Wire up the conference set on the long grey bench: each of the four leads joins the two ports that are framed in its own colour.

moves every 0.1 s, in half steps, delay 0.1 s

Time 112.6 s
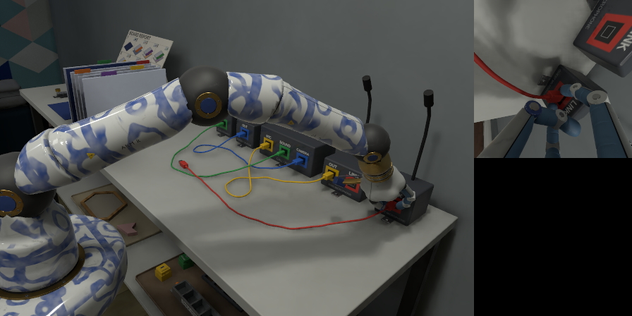C526 R595616435546579540560439552032t500529603i519511646m481510646e490541394

R487480499i499500500
R468462498
R441452507500492500500
R418458521502480501500
R402466535502470501500
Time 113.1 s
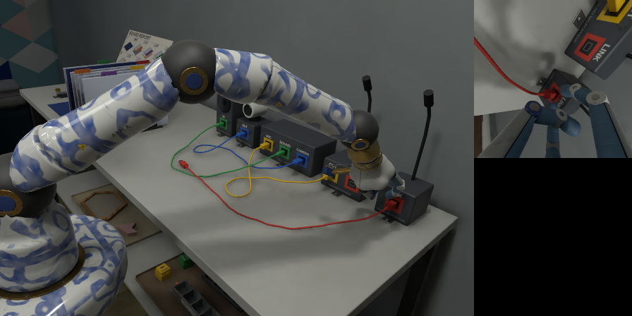C526 R586608436545579542557439554031t500528603i518511646m482510646e485531393

R391474545500462500500
R388482550500458500500e457452482
R386488553502456501500
R387492554501456503500
R386494553501454503500
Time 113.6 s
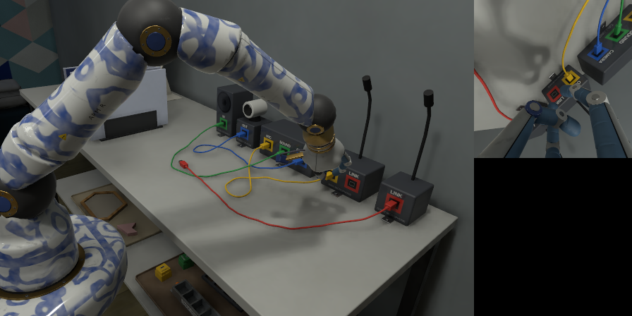C526 R555603449528578556534437570031t500528603i518511646m482510646e472516386

R387498554502454501500
R388500557502454501500
R390502558502454501500
R389502560502454501500
R387504559503454502500
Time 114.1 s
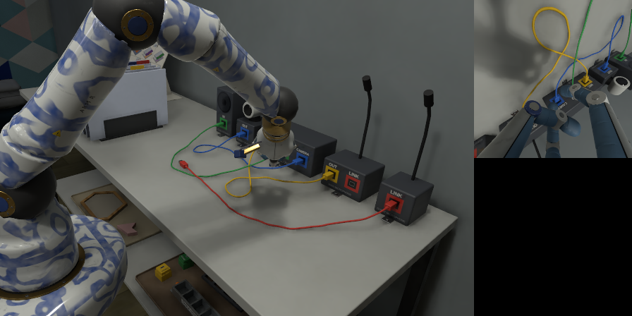C526 R524602464503578563503437577031t500529603i518511646m482510646e466510384

R390506558503456502500
R390510558501456503500
R389512560501456503500
R390516558502458501500
R393522557502462501500
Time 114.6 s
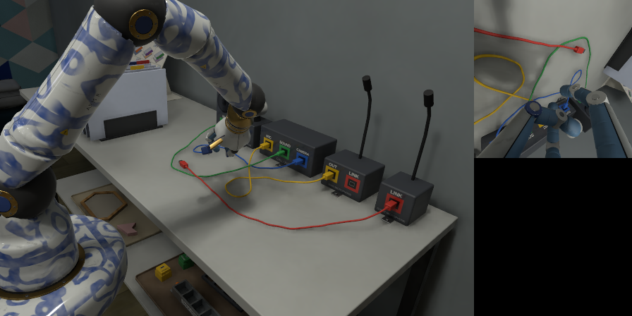C526 R492605479477576560472436571031t500529603i518511646m482510646e465510389

R404526550502470501500
R418530543501478503500
R444534528500488500500
R465534518500496500500
R480526509
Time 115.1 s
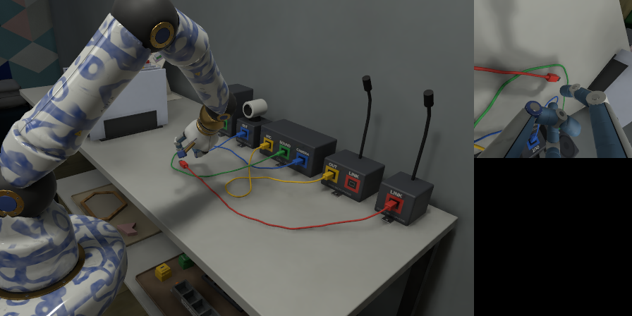C526 R471613490464576554458435563031t500528603i518511646m482510646e467514397

R493516503
hold
hold
hold
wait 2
R496508510
